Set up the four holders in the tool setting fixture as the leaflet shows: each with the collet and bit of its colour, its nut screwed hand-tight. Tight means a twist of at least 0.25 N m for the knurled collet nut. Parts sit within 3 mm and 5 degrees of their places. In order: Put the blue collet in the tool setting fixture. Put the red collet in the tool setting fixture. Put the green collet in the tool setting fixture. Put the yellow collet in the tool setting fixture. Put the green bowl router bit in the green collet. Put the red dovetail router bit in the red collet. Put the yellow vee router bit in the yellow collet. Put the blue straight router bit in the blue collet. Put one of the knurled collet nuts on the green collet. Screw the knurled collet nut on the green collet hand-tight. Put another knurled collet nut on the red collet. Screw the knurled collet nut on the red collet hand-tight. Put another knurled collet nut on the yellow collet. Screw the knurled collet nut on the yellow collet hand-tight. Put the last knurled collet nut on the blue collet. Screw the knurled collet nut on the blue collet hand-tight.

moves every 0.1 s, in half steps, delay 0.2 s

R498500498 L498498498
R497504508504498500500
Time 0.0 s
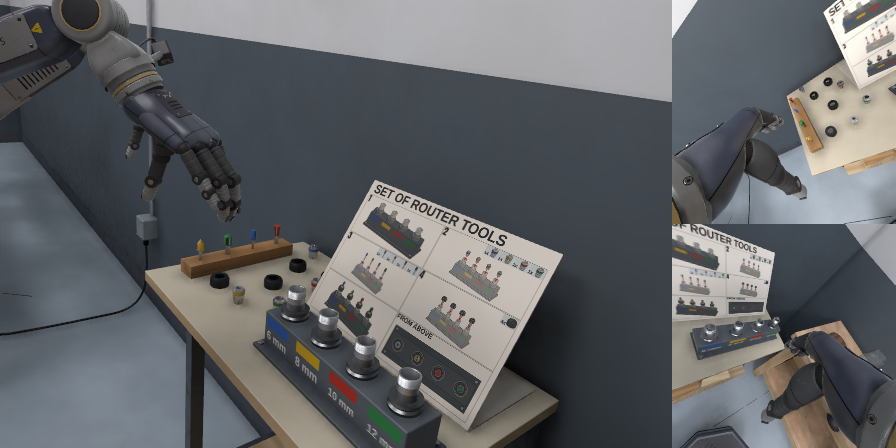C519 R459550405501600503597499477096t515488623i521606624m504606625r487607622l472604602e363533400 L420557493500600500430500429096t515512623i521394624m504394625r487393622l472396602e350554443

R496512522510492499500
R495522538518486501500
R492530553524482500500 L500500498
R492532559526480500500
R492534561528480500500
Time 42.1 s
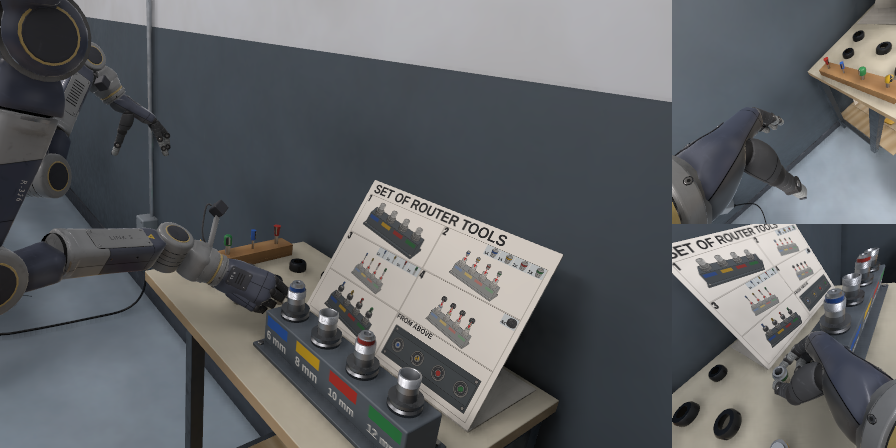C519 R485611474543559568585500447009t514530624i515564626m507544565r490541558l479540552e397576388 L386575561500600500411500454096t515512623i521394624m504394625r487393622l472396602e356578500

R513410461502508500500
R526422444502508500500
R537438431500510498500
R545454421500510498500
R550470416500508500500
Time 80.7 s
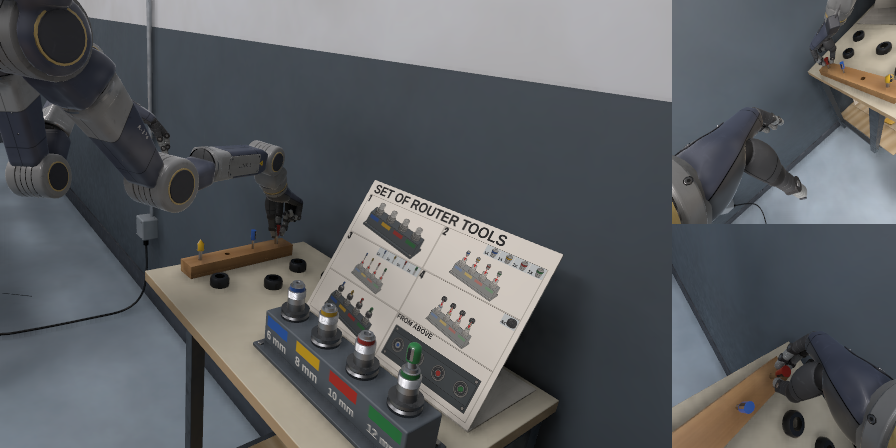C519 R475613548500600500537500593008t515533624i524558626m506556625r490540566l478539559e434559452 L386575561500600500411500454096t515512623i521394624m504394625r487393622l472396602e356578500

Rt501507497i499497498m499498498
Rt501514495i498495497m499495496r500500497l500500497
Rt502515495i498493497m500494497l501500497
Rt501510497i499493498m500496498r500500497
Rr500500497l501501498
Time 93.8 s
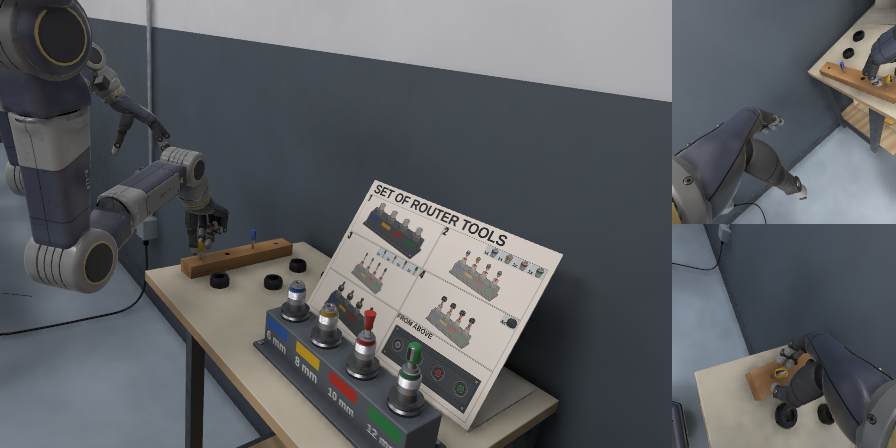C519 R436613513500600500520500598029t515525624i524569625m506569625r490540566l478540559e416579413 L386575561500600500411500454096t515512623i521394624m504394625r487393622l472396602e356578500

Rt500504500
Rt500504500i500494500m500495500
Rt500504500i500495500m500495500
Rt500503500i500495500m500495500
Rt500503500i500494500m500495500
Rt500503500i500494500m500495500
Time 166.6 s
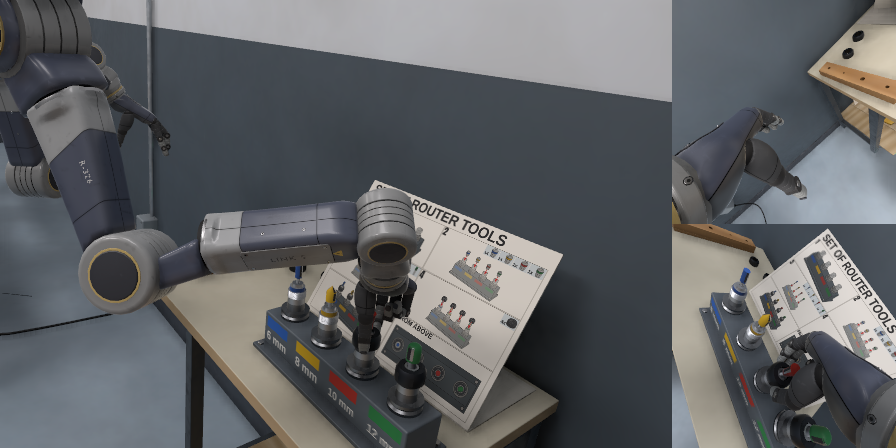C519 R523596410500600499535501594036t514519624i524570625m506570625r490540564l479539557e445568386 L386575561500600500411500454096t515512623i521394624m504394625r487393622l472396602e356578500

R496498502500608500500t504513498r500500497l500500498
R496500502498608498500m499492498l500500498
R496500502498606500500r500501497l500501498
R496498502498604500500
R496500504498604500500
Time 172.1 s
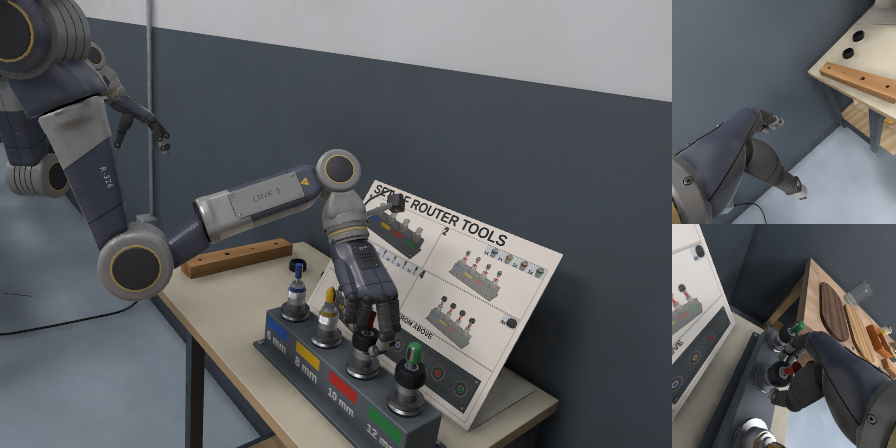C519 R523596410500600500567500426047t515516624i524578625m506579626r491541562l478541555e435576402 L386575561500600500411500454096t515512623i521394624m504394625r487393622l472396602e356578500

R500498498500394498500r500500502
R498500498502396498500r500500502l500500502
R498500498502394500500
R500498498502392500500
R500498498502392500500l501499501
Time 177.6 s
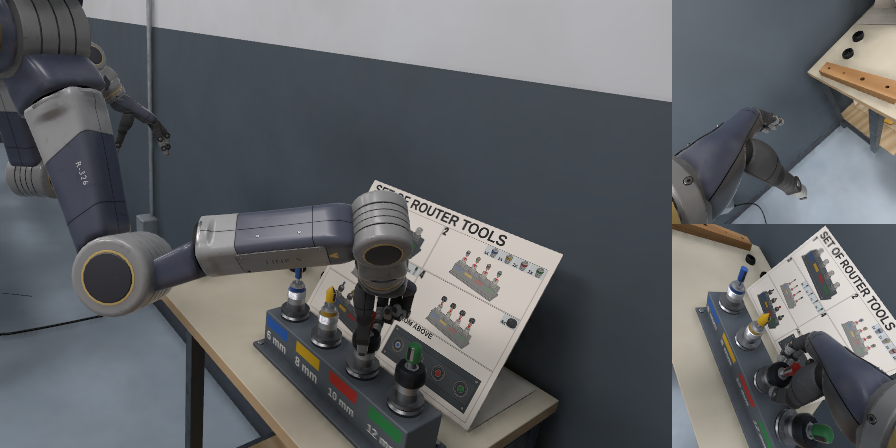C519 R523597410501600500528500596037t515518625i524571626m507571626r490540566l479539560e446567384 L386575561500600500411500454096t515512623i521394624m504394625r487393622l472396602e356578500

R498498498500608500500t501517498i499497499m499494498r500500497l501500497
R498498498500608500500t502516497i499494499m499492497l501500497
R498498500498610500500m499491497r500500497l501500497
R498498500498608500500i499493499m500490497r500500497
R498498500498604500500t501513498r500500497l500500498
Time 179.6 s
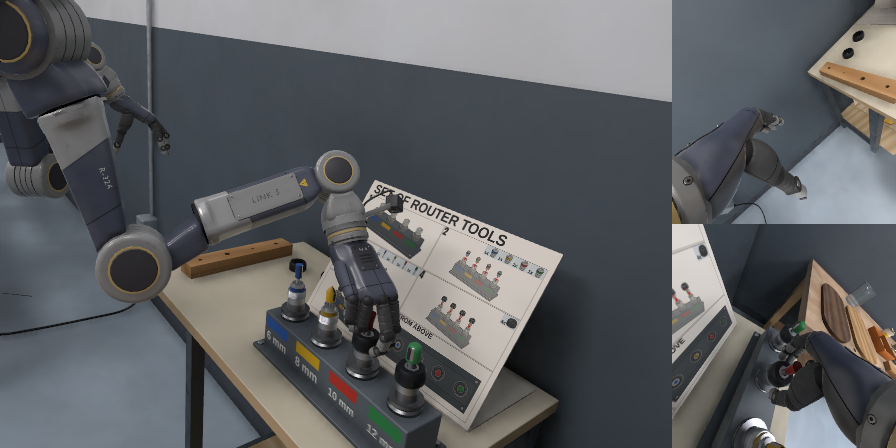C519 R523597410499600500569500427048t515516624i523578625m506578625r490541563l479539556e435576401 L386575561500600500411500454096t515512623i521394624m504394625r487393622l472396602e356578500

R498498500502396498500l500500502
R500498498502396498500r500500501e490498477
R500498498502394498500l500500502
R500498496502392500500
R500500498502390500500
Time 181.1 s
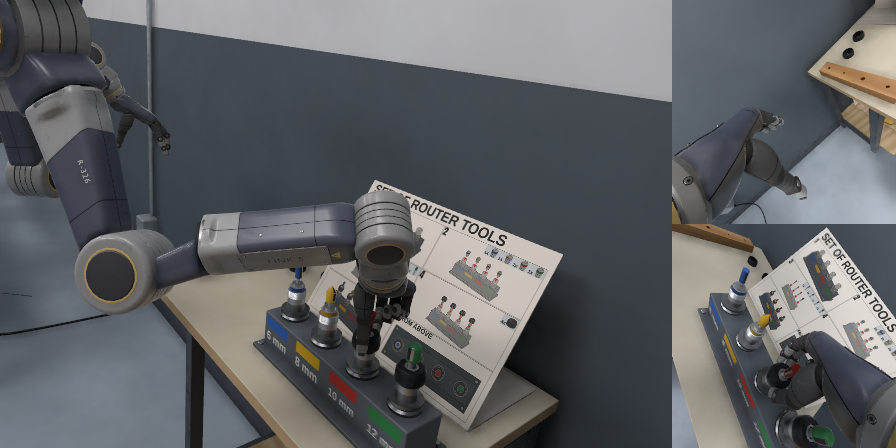C519 R523597410500600500529500596037t515518625i524570626m506570626r490540566l478539560e445568385 L386575561500600500411500454096t515512623i521394624m504394625r487393622l472396602e356578500

R496498502500608500500t502516497i499491498m500492498r500500497l501500497
R498498502498610500500m500491498r500500497
R498498502498608500500l500500498
R496498500500606498500t504515497r500500497l500500498
R496498500500606498500
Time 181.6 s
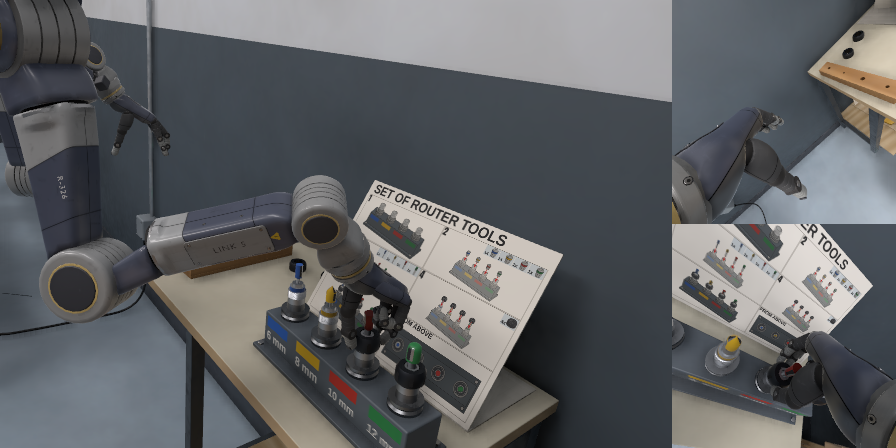C519 R523597410499600500594501534034t514520624i524569625m506570625r490540561l479539555e429577396 L386575561500600500411500454096t515512623i521394624m504394625r487393622l472396602e356578500

R496500502498606500500r500501497l500501498
R496500502498606502500
R496498502498608502500e571480511
R498498502498610502500r499501499l500501499
R498498502498610500500t502508499i499495499m500495499r500501499
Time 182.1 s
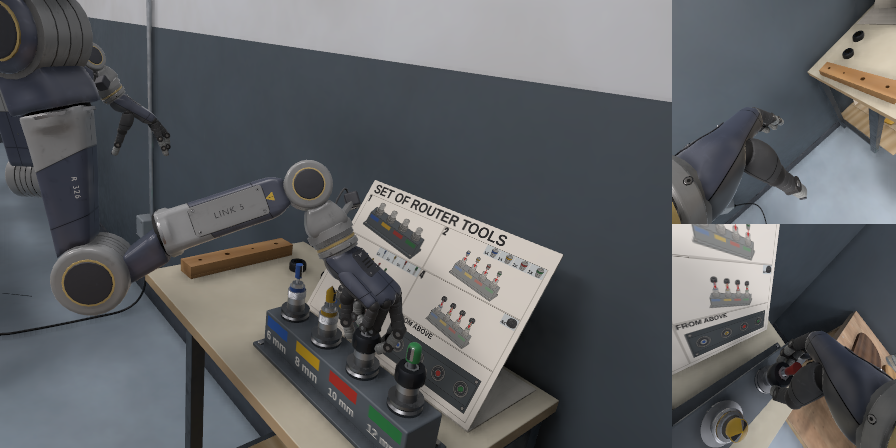C519 R523597409500600501579500439034t515521624i524570626m506571626r491541557l479540553e435575401 L386575561500600500411500454096t515512623i521394624m504394625r487393622l472396602e356578500

R498498502500608500500t500501500i500499500m500499500r500499500l500500501
R496498504500588502500t500499500i500502500m500502500r500499501l500499501
R496498504500546502500t500498500i500503500m500503500
R496498502500496502500t500496500i500504500m500503500
R496498500500446502500t500495500i500507500m500505500r500500502l501500501
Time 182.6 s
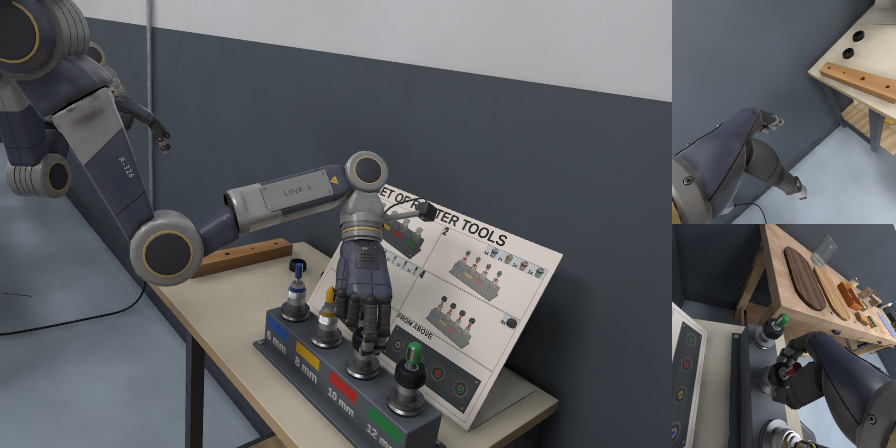C519 R523597410501600500500500400038t514519625i525572626m507573626r490541558l478540553e453567410 L386575561500600500411500454096t515512623i521394624m504394625r487393622l472396602e356578500

R496498500500414502500t501497500i499505500m500504499r500500503l501499504e443532460
R496498500500404500500t501499500m500502499r500500503
R498500500500404500500l500500504
R500500500500406500500r500500502
R500500500500406500500t500501500r500500502l500500502
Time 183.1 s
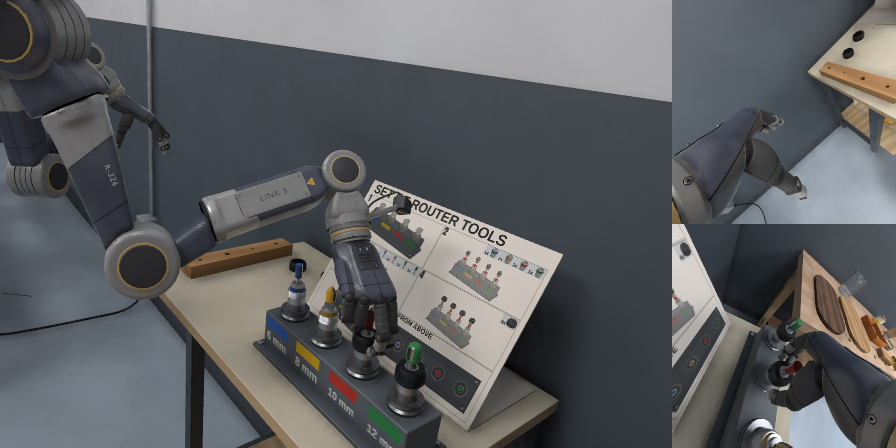C519 R523597410500600500551500414048t515515625i524578626m507578625r490541561l479539556e442573403 L386575561500600500411500454096t515512623i521394624m504394625r487393622l472396602e356578500

R498498498500404500500i500499500r500500502
R498498498500404500500r500500502l500500501
R498500498502406500500r500500502
R498500498502406500500r500500502
R500500496502404500500e526488464
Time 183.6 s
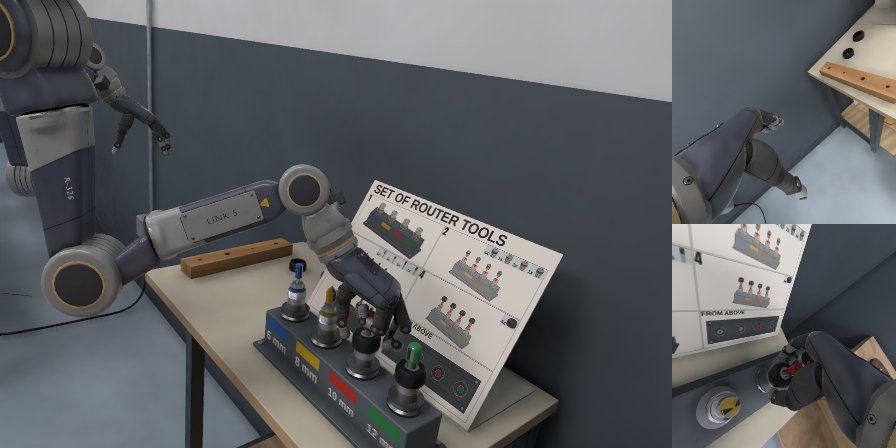C519 R523597410499600499600501496047t515516625i524578626m507578625r490540564l478539559e427577398 L386575561500600500411500454096t515512623i521394624m504394625r487393622l472396602e356578500

R500500498502404500500
R498498498502404500500
R498498498502404500500t500505500i500494500m500495500
R498498498500404500500
R498498498500424500500t500505500i500494500m500495500
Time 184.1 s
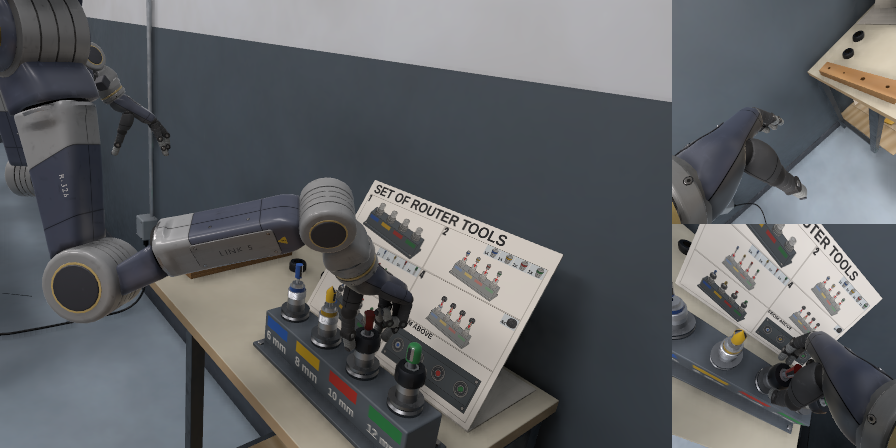C519 R523597410500600500565500576046t515516625i524577626m507578625r490540566l478539559e439572388 L386575561500600500411500454096t515512623i521394624m504394625r487393622l472396602e356578500

R498496498502462502500t499500500i500494500m500495500
R498498500i500493499m500495500
R498498500500498500500i500499499m500495500
Rt500504499i500497499m500499500
R496498498t501510498i499495499m500499499r500500499l501500499
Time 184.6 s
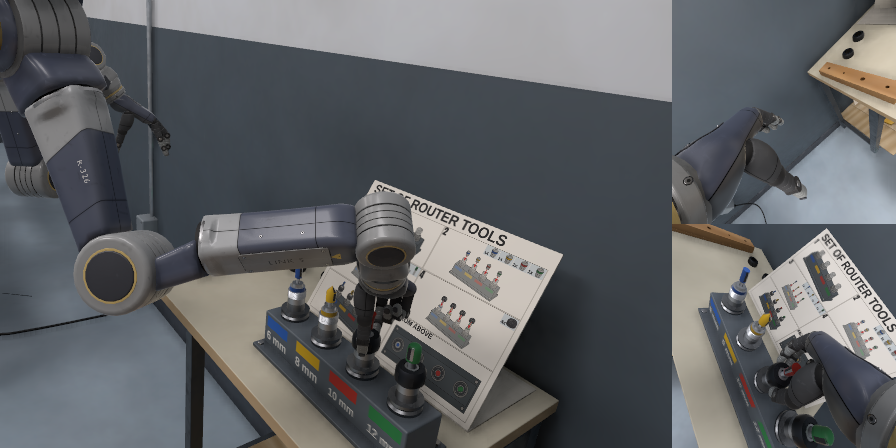C519 R523597410500600500526500597037t515517625i524569626m507570625r490540566l478539559e447567384 L386575561500600500411500454096t515512623i521394624m504394625r487393622l472396602e356578500

R496500498500522500500t501515497i499492498m500496498r500500497l501500497
R498500500500564500500t501518497i499490498m499493498
R498498500500594500500t502518497i499489498m499492498r500500497l501500497
R496498500500604500500t503520495i498488497m499491497r500500497l500500498e428538539
R496500502498606500500t504522495i498487497m500490497l500500498
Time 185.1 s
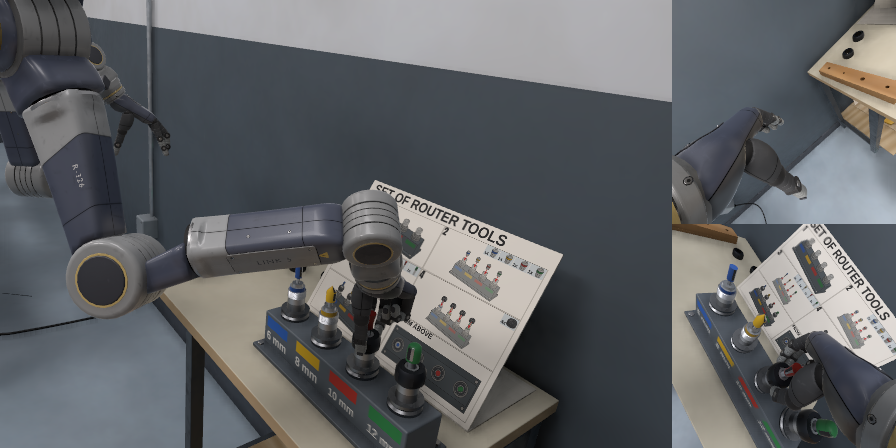C519 R523597410500600500554500584034t514520624i524569625m506570625r490540563l479539557e438572389 L386575561500600500411500454096t515512623i521394624m504394625r487393622l472396602e356578500

R498500502498608500500t505523494i498486496m500489496r500500497l500500498
R496500500500608500500l500501498
R496500502500606500500r500501497l500501498
R496500502498606500500
R496500502498606500500
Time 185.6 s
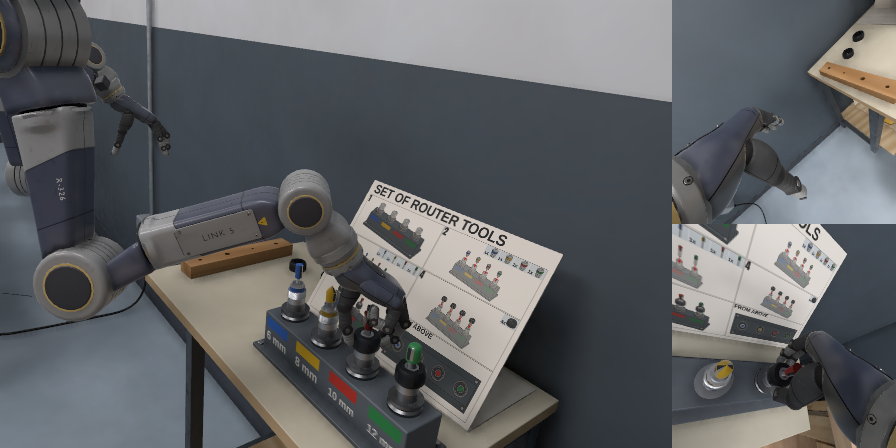C519 R523597409500600501600500499034t513521624i524569626m506570625r491540559l479540553e427577398 L386575561500600500411500454096t515512623i521394624m504394625r487393622l472396602e356578500

R496498500498608500500t509522495r499501499l500501499
R496498502500608502500e581474517
R496498500498588502500
R492498497498548502500i497488497m499484495r500501499l500501499
hold
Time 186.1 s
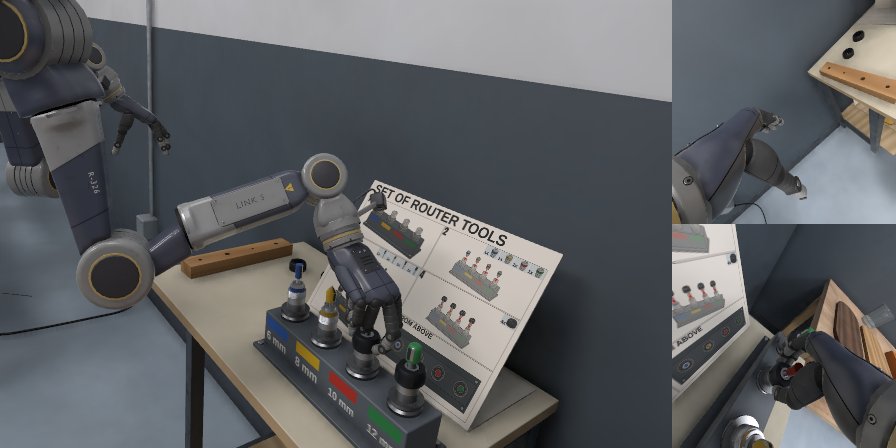C519 R524597410501600501555500417032t512522624i525567625m507573626r490542557l478541552e442573403 L386575561500600500411500454096t515512623i521394624m504394625r487393622l472396602e356578500

hold
Rt504518495i498492497m498483494r500501500
R494496498500500500500
hold
hold
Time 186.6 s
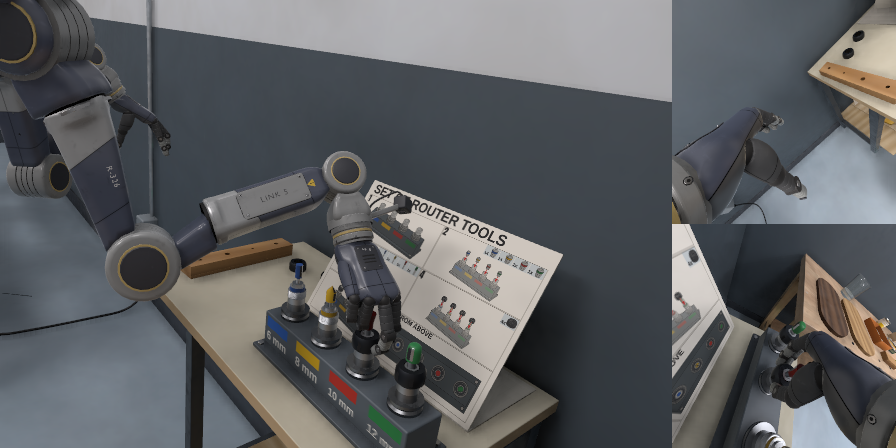C519 R525597410502600500546500411030t516524624i524565625m508573626r490543556l478542551e443573403 L386575561500600500411500454096t515512623i521394624m504394625r487393622l472396602e356578500

hold
R496498500500500500500
hold
hold
hold
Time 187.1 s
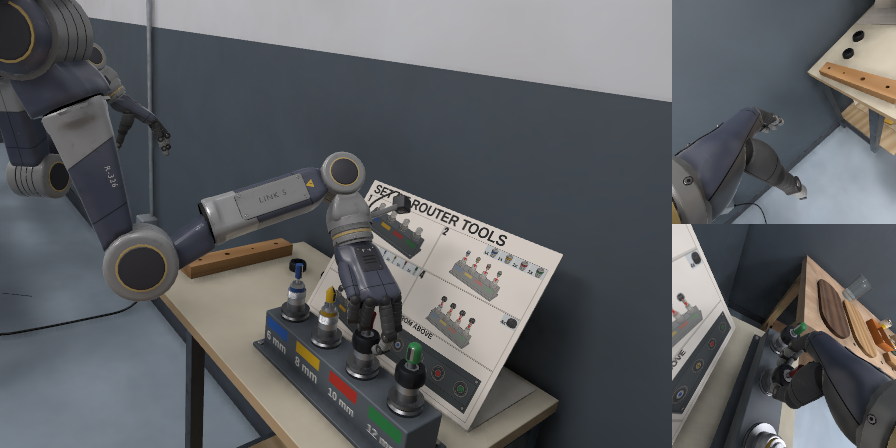C519 R525597410503600501547499412029t516523624i524564624m507572625r490543556l478542551e443573403 L386575561500600500411500454096t515512623i521394624m504394625r487393622l472396602e356578500

R498498500500500500500
Ri499494499
hold
hold
R490498499498496504500t503516496m499487495
R484498497498492506500t501507498i500498499m499494498
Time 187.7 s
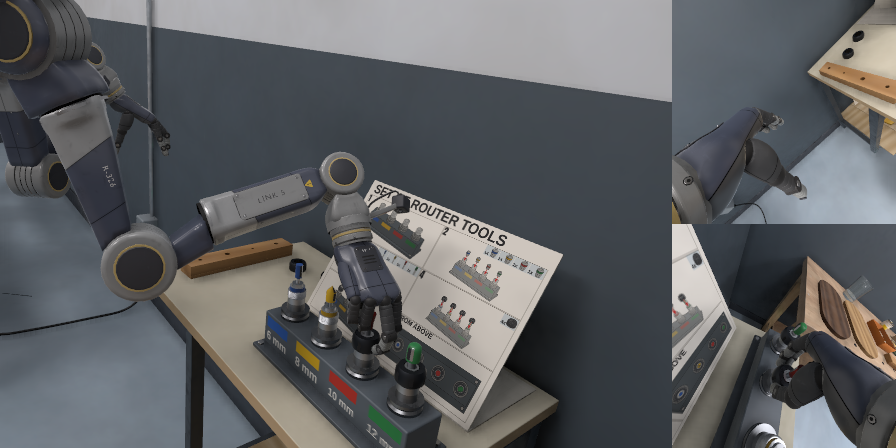C519 R525597410503600501547499412029t516523624i524564625m507572625r490543556l478542551e443573403 L386575561500600500411500454096t515512623i521394624m504394625r487393622l472396602e356578500

R484498495498488506500t499499500i500500499m499500500
R486498497498486504500t498498500i499501500m500501500
Rt498496500i499502500m500502500
R490498499500498500500t498496500i499502500m500503500
R494500498t499490500i500512499m500509499r500498503l501498502
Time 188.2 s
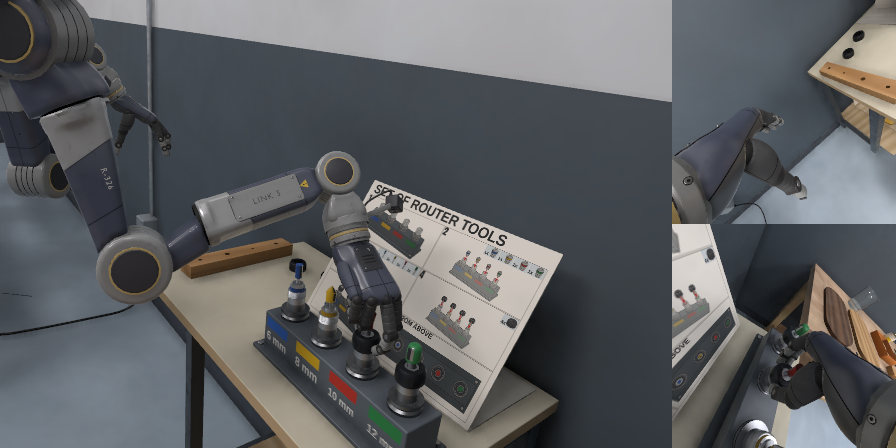C519 R524597410500600500556500417036t517521624i525569626m507575626r490543556l478542551e441574403 L386575561500600500411500454096t515512623i521394624m504394625r487393622l472396602e356578500

R496498498t499493500i499513499r500497504l500499502
R496478500i499511499m499503500r500498507l500499504
R498454502i499503500l500499503
R498428506500496500500i500499500r500500504l501497504
R493414517500490500500i500498501r500500502l501498503
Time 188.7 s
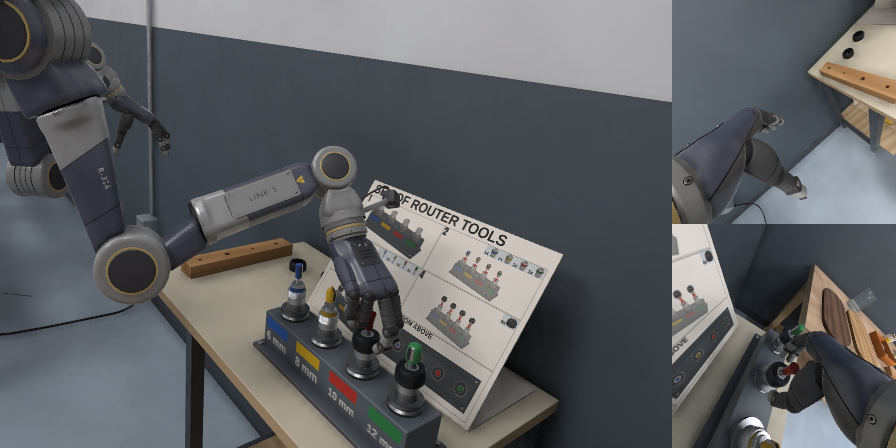C519 R523592410500600500556500417055t515513624i524584625m506582625r490540563l478540555e442573403 L386575561500600500411500454096t515512623i521394624m504394625r487393622l472396602e356578500

R481426545500474500500r500500502l501499503
R469450576500456500500t500499500m500501500r500500502
R460472595500450502500e497502508
R457488601500454502500l500501501e495502510
R457502601500458500500e491506515
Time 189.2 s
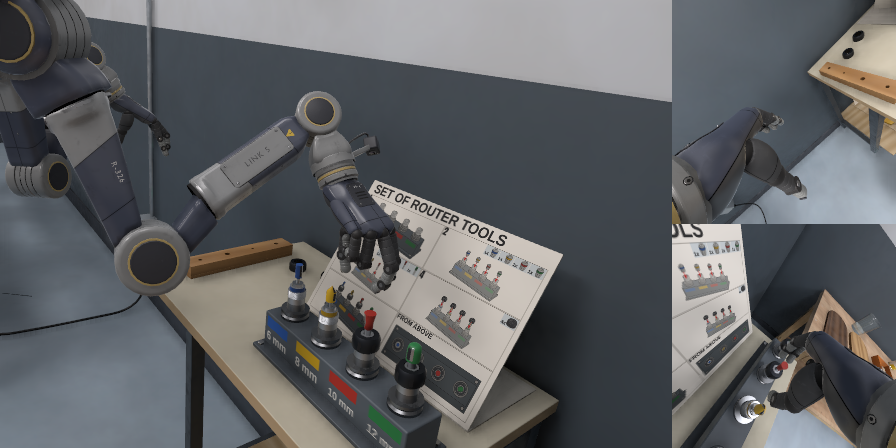C519 R517576426500600500577500437055t515512624i524582626m506582625r490540566l479538559e446571405 L386575561500600500411500454096t515512623i521394624m504394625r487393622l472396602e356578500

R457510601502458500500i500501500e489506517
R457516599502460500500
R457520597500460500500
R454522595500460502500
R454524595502460500500
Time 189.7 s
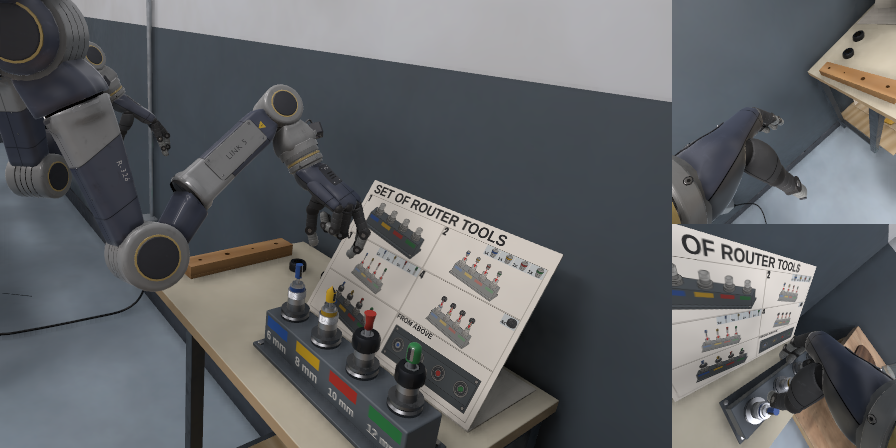C519 R506579454500600499596499471056t515512624i524582626m506582625r490540566l479539559e443573409 L386575561500600500411500454096t515512623i521394624m504394625r487393622l472396602e356578500

R456528595502462500500
R458530597502462500500
R464530597502460500500e511494515
R468534596500458500500e517490517
R476540596500458500500
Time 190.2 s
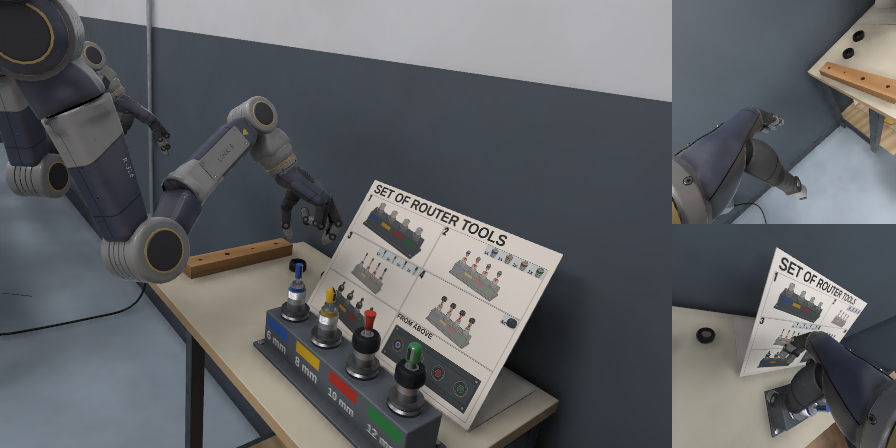C519 R494587481500600500600500509056t515512624i524583626m506582625r490540566l479539559e442573414 L386575561500600500411500454096t515512623i521394624m504394625r487393622l472396602e356578500

R486546595502456500500
R502552592502454500500
R520556585502452500500
R543560569502452500500
R560564554502454500500
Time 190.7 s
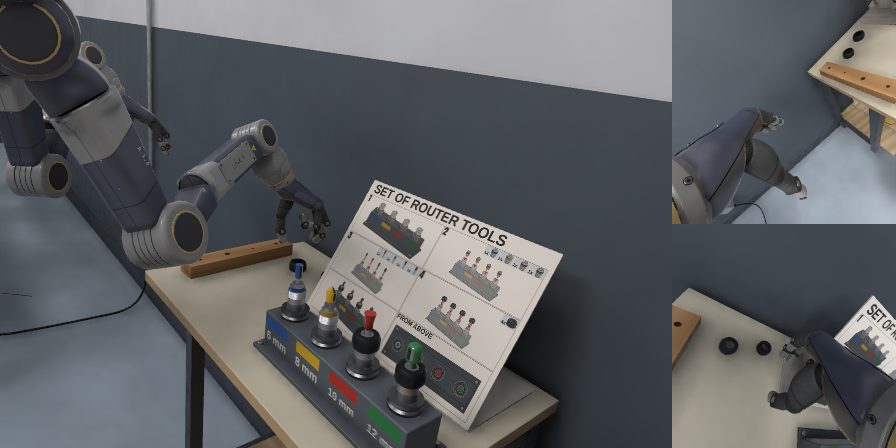C519 R493601507500600499587501550056t515512624i524583626m506582625r490540566l479539559e448568420 L386575561500600500411500454096t515512623i521394624m504394625r487393622l472396602e356578500

R564556534504460500500
R561542518504470500500
R551530507504484500500
R536520502
R520510499
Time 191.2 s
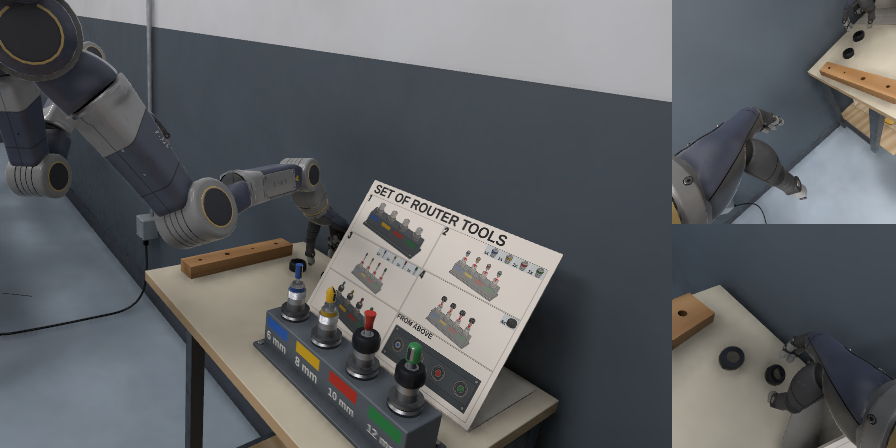C519 R508615516499600499567501575056t515512624i524583626m506582625r490540566l479539559e457561426 L386575561500600500411500454096t515512623i521394624m504394625r487393622l472396602e356578500

R508500497
hold
hold
hold
hold
R500500496
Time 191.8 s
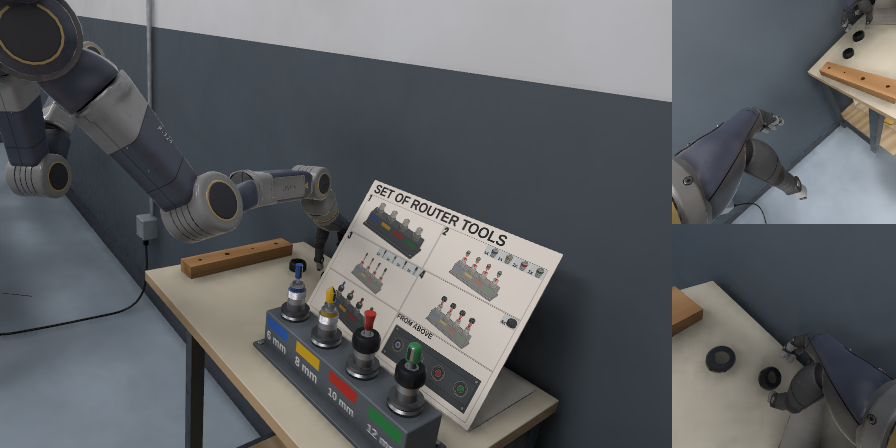C519 R511616517500600500567500575056t515512624i524583626m506582625r490540566l479539559e457560427 L386575561500600500411500454096t515512623i521394624m504394625r487393622l472396602e356578500

hold
R500498496
hold
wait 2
R498510498
R498520498
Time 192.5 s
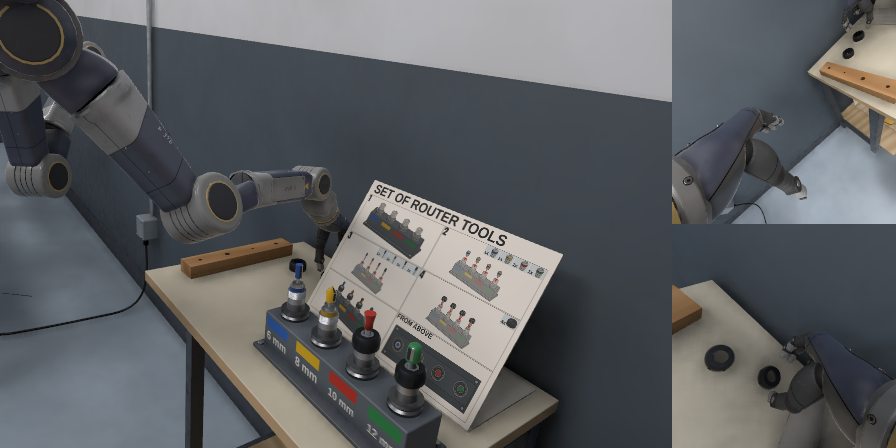C519 R511616516500600500567500575056t515512624i524583626m506582625r490540566l479539559e457561427 L386575561500600500411500454096t515512623i521394624m504394625r487393622l472396602e356578500

R498526500
R500528498
R498526498
R498520498
R498512498
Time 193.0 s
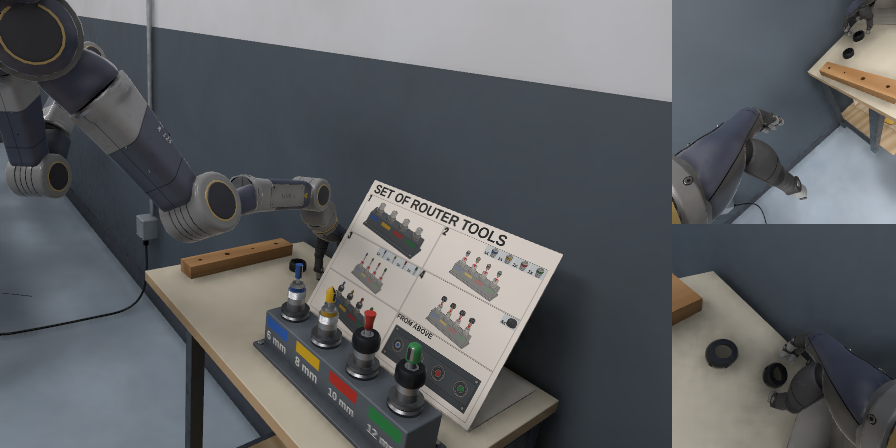C519 R511623516500600500567500575056t515512624i524583626m506582625r490540566l479539559e456561428 L386575561500600500411500454096t515512623i521394624m504394625r487393622l472396602e356578500

hold
hold
Rt500505501i500496500m500496500
Ri500495500m500495500
Rt500505500i500495500m500495500
Rt500504500i500495500m500495500
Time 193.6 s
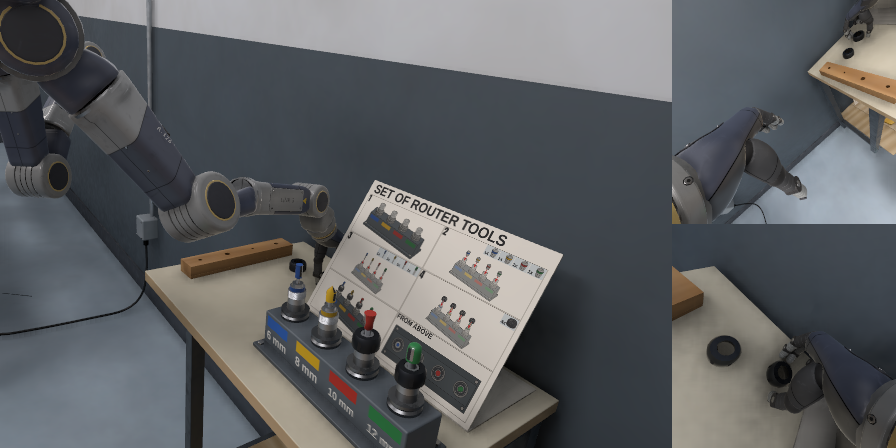C519 R511625516500600500567500575051t515514624i524580626m506580625r490540566l479539559e456561428 L386575561500600500411500454096t515512623i521394624m504394625r487393622l472396602e356578500

Rt500504500i500495500m500495500
Rt500504500i500494500m500495500
Rt500504500i500494500m500495500
Rt500504500i500499500m500495500
Rt500501500i500498500m500499500
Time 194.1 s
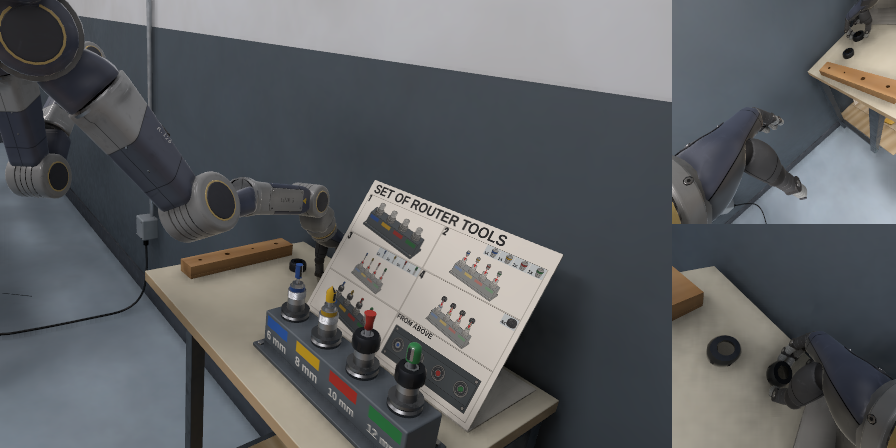C519 R511625516500600500567500575038t515520625i524573626m506572625r490540566l479539559e456561428 L386575561500600500411500454096t515512623i521394624m504394625r487393622l472396602e356578500

Rt500508499i500495499m500497499r500500499l500500499
Rt501514497i499492498m500494498r500500497l500500497
Rt501519496i499490498m500492497
Rt501518496r500500497l501501497
Rt501519496i499489498m500491498r500500497
Rr500500497l501501498
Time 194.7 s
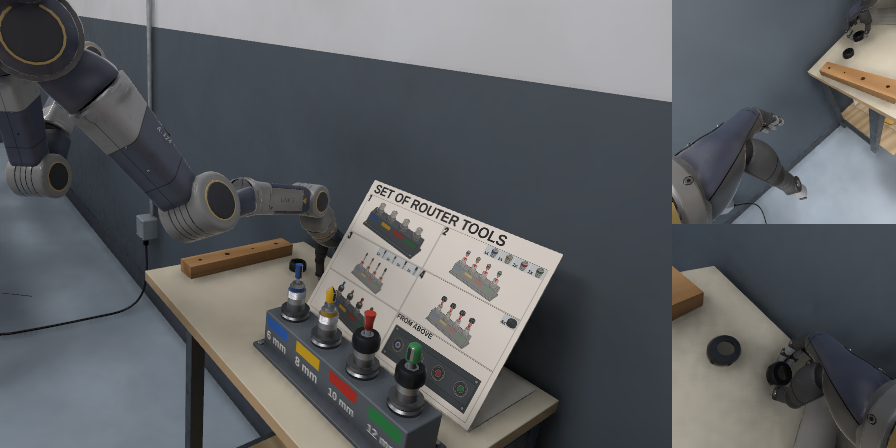C519 R511625516500600500567500575034t515521625i524571626m506570625r490540563l479539557e456561428 L386575561500600500411500454096t515512623i521394624m504394625r487393622l472396602e356578500

Rr500500497l500500498
hold
Rt502519496m500492497r500501497l500500498
hold
R498494498
R494478498500498500500r499501498l500501499e508496493
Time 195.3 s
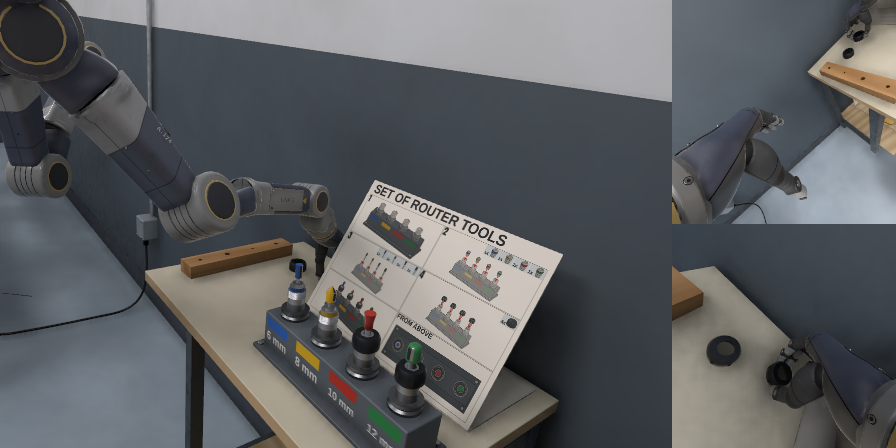C519 R511625516500600500567500575034t515521625i524571626m507570626r490541558l479540553e456561428 L386575561500600500411500454096t515512623i521394624m504394625r487393622l472396602e356578500

R488460497500496500500
R469442492500486500500
R447432484500474500500
R438426468500470500500t503519495m499492497r500502499l500501499
R441426452500470500500
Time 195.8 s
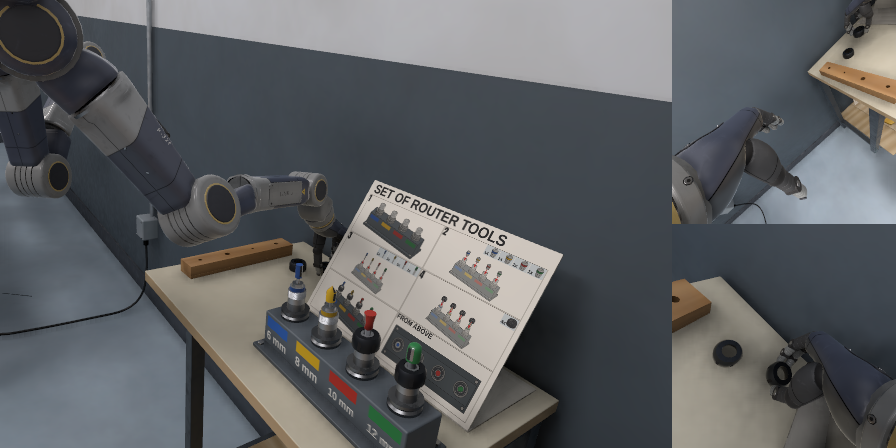C519 R506616515500600500561500579034t515521625i524570626m507570625r490542556l478541551e456563422 L386575561500600500411500454096t515512623i521394624m504394625r487393622l472396602e356578500

R454430437500470500500
R467434424498472502500e492512446
R482440415498472502500e496506448
R498444410498472502500
R510450405500474502500
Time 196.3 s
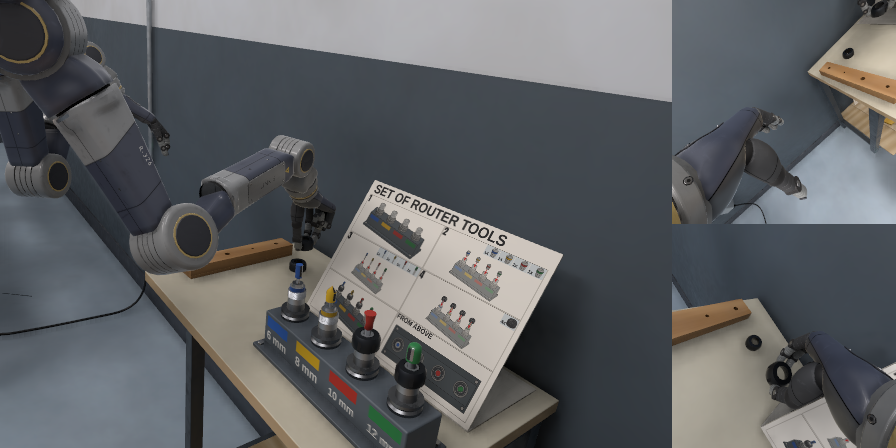C519 R493597499501600500537500593034t516521624i524571626m506569625r490543556l478542551e451568407 L386575561500600500411500454096t515512623i521394624m504394625r487393622l472396602e356578500

R517456403500474502500
R525460402498474502500
R529462402498474502500
R529466402500474502500
R529470400500476500500e517478459
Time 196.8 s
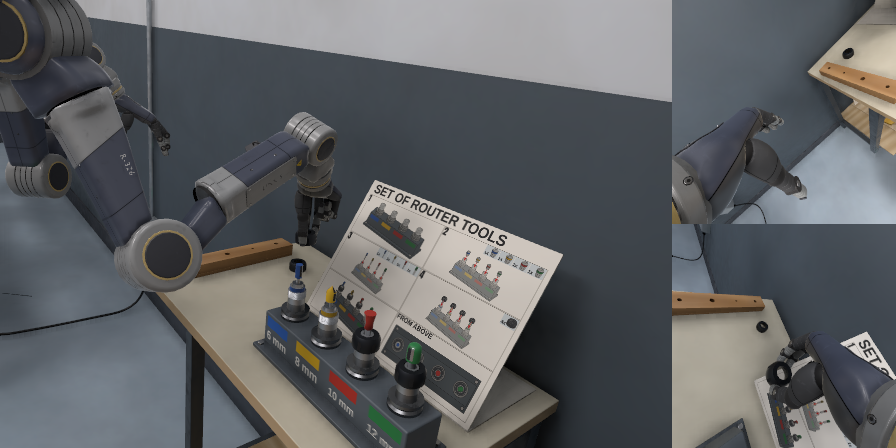C519 R497585476501600500516500599034t516521624i524571626m506569625r490543556l478542551e451568398 L386575561500600500411500454096t515512623i521394624m504394625r487393622l472396602e356578500

R527474398500476500500
R525478398500474500500t500519496
R523486398498474502500
R519494400498474502500
R514502415500476500500
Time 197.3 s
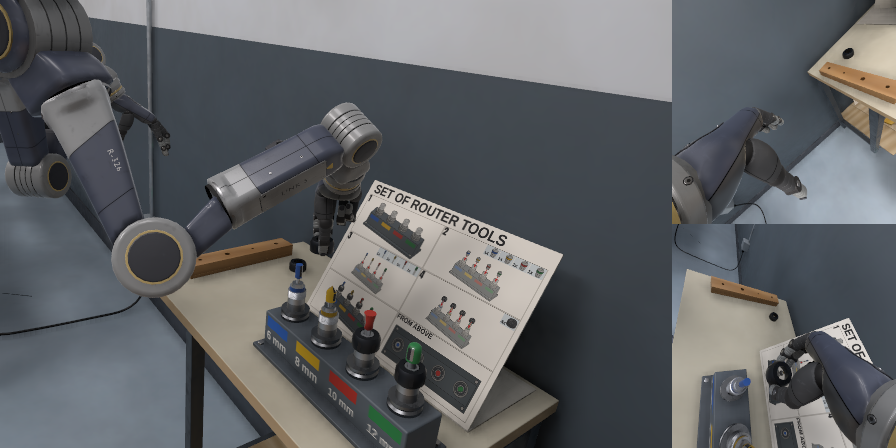C519 R505578446501600500490500599034t516521624i524571626m506570625r490543556l478542551e454562385 L386575561500600500411500454096t515512623i521394624m504394625r487393622l472396602e356578500

R509508431500478500500e508478465
R507516453498484500500e506478464
R502520472498488500500e502488478
R499514488
hold
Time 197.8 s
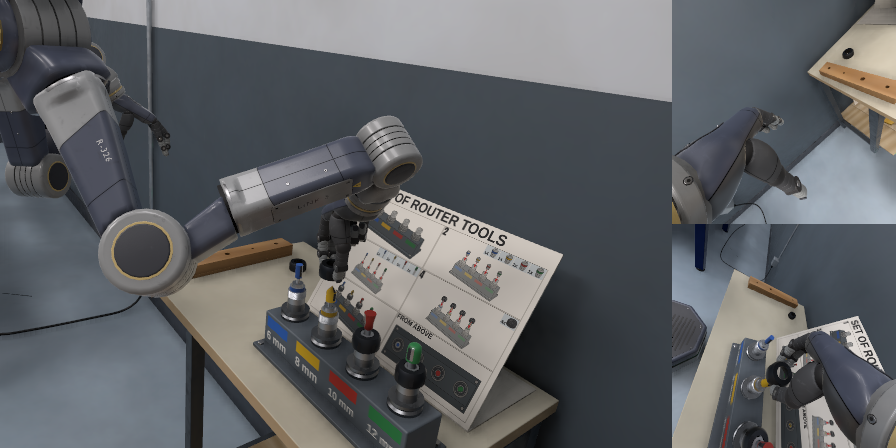C519 R509581428500600500470500596034t515521624i524571626m506570625r490543556l478542551e455558377 L386575561500600500411500454096t515512623i521394624m504394625r487393622l472396602e356578500

hold
hold
hold
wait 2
R496498500
hold
